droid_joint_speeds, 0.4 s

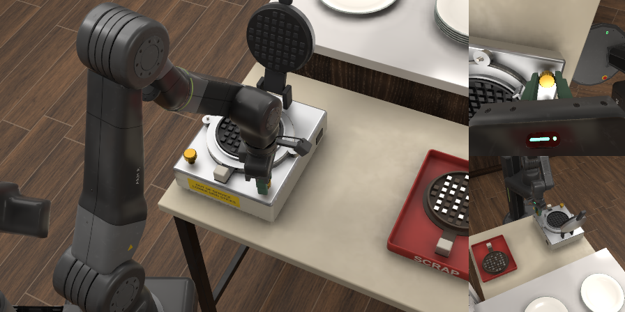R joints 32 33 105 0 42 -113, 364 -268 867, 0 0 -100, -99 17 0, 29. Torso joints 423. Base. Camera -493 -367 2047, 61 11 -78, 6 -99 -9

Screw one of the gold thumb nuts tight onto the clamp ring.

[0.00, -0.01, -0.34, 0.00, 0.35, -0.83, 1.00, 0.000, 0.000, 0.000, 0.000]
